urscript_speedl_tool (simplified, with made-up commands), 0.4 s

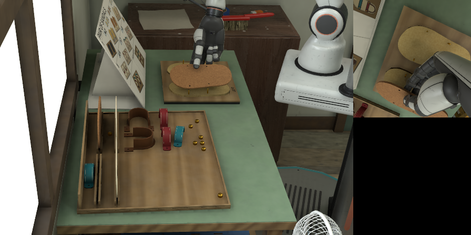R 104 835 1641, -18 41 -90, -2 91 42, 1, tips 22 55 176, 34 77 178, 9 76 177, -15 61 79, -31 60 72. Base. Camera 923, 2 54 84, 100 -4 0

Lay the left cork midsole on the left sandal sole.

speedl(in_tool([0.003, 0.001, 0.004, 0.00, 0.00, 0.00]), a=5)
rq_move(255)
set_thumb([0.000, 0.000, 0.000])
set_index([0.000, 0.000, 0.000])
set_middle([0.000, 0.000, 0.000])
set_ring([0.000, 0.000, 0.000])
set_little([0.000, 0.000, 0.000])
set_base([0.000, 0.000, 0.000])
